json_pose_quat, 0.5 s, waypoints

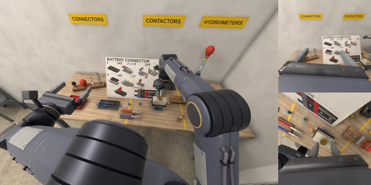R 502 58 142, 0 0 -100, 79 -61 0, 38. L 248 402 306, 98 20 -9, 19 -98 -10, 110. Base. Head 21 46. Camera 47 30 608, 65 25 -72, 36 -93 0
{"right": {"position": [0.502, 0.058, 0.142], "rotation": [0.002, 0.897, 0.442, -0.002], "gripper": 0.038}, "left": {"position": [0.248, 0.402, 0.306], "rotation": [0.099, -0.737, -0.038, -0.667], "gripper": 0.110}, "base": [0.000, 0.000, 0.000], "head": [0.368, 0.802]}

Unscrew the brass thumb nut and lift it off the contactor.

{"right": {"position": [0.497, 0.058, 0.117]}, "left": {"position": [0.247, 0.402, 0.307]}, "head": [0.370, 0.802]}
